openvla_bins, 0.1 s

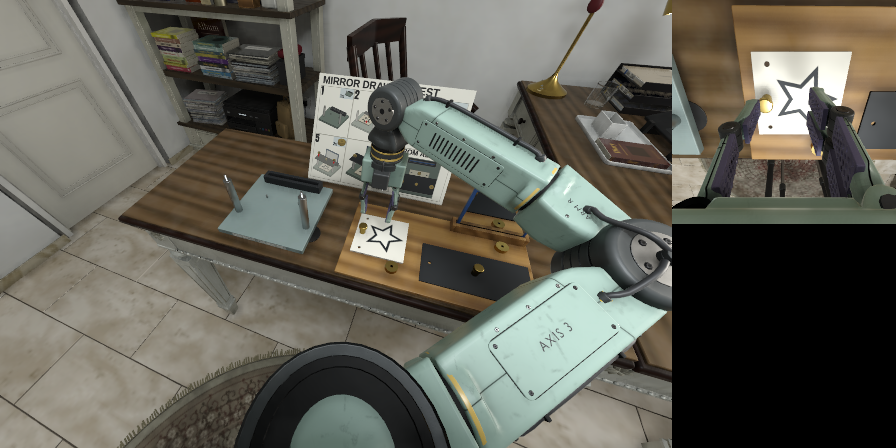R 98 -36 600, 0 66 75, 95 22 -20, 49. Base. Camera 519, 0 -66 -75

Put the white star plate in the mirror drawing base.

124 130 128 128 128 128 83 128 128 128
